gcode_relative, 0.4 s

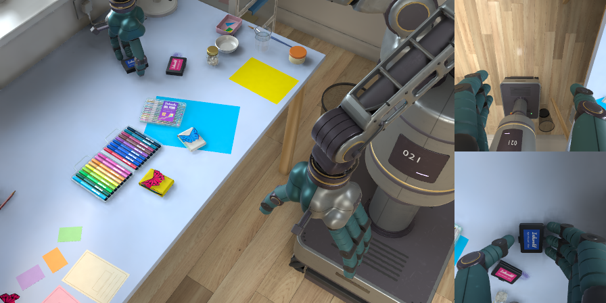R 258 -1025 771, -1 1 -100, -46 -89 -1, 81, tips 0 -56 232, 37 53 234, 0 53 234, -37 53 234. L 639 -130 986, 0 0 -100, 0 -100 0, 202, tips 0 120 232, 37 -117 234, 0 -117 234, -37 -117 234. Camera 1216 7 2005, -51 -33 -79, -56 83 1

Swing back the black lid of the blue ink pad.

T1 G91 G1 X-0.1 Y0.0 Z-2.4 A-0.2 B-0.4 C0.0 S80.9
T2 G91 G1 X0.0 Y0.1 Z0.0
